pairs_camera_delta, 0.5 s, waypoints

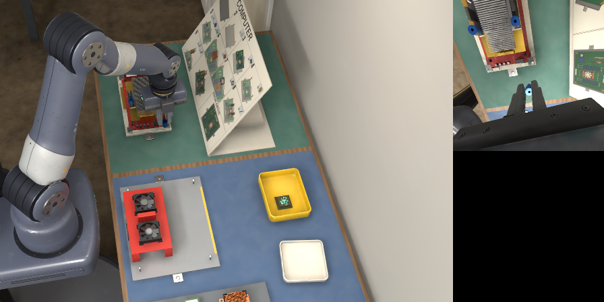R -167 -85 1753, -6 59 80, 94 -23 24, 14. Base. Camera 2269, 6 -59 -80

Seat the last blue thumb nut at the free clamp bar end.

position x=-78 y=-83 z=+52 rotation rx=+1.9 ry=-19.0 rz=-25.9 grip=-4
